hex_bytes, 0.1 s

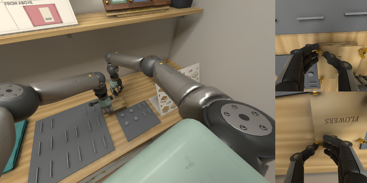R -165 634 546, -1 100 0, -88 -1 -47, 13, tips 0 -17 145, 23 15 146, 0 14 146, -23 14 146. L -213 636 382, 0 100 0, -37 0 93, 13, tips 0 16 145, 23 -14 147, 0 -16 147, -23 -14 146. Base. Head -34 49. Camera 706, 0 75 66, 100 0 0

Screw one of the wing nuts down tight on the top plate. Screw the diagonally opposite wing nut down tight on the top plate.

8038037E97FE80561DEC88008008008008008008008008008008008008017FB800800800800EBC8008008008008008008008137FC800800800800800800800800
